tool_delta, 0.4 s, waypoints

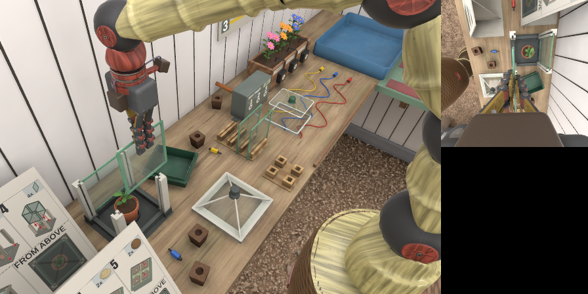R -151 541 523, 0 100 1, -80 0 60, 2. Camera 879, 3 72 69, 100 -5 0

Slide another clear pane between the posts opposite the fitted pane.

R537499522500501500498
